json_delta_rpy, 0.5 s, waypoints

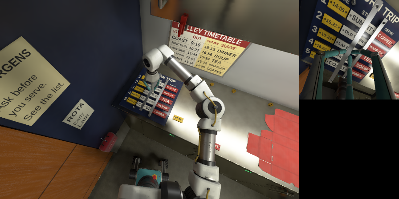R 660 33 80, -1 -1 -100, -34 -94 2, 16, tips 0 -17 199, 10 8 198, -10 8 198. Base. Camera 217 2 819, 45 5 -89, 10 -99 0

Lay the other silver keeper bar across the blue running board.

{"arm": {"position": {"x": 20.8, "y": 60.9, "z": -17.1}, "rotation": {"roll": 0.5, "pitch": -0.3, "yaw": 0.5}, "grip": 0.01, "thumb": {"thumb_x": 0.0, "thumb_y": 6.3, "thumb_z": -1.8}, "index": {"index_x": -2.7, "index_y": -3.6, "index_z": -1.1}, "middle": {"middle_x": 2.7, "middle_y": -3.6, "middle_z": -1.1}}, "base": {"forward": 0.0, "left": -0.5, "turn_left": 0.0}}
